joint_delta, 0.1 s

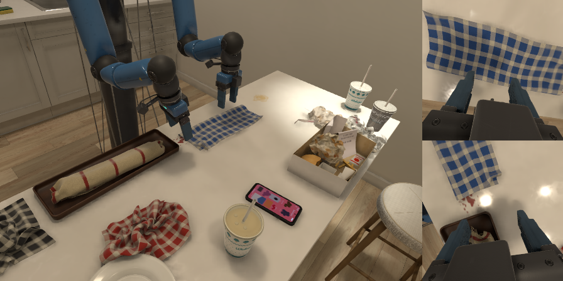R joints 0 15 102 16 -112 -74, 523 -161 1027, 7 26 -96, 98 -18 2, 80. L joints -15 14 104 -1 -113 15, 501 104 1018, 7 -1 -100, 0 -100 1, 60. Torso joints 809. Base. Camera 1043 -650 1560, -49 61 -63, 73 67 9

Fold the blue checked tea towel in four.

R500500500500500501500 L500500498500502500495 B500500500
